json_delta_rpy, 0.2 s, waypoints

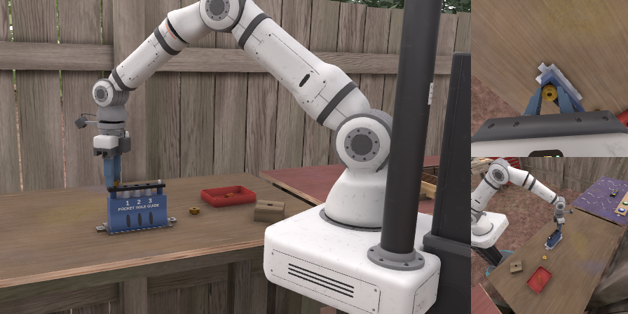R 665 171 134, 0 0 -100, 49 -87 0, 29. Base. Camera -349 886 469, 63 -75 -21, -76 -65 3

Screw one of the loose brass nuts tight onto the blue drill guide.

{"arm": {"position": {"x": 0.1, "y": 0.1, "z": -0.2}, "rotation": {"roll": -0.1, "pitch": 0.1, "yaw": -2.6}, "grip": 0.40}}
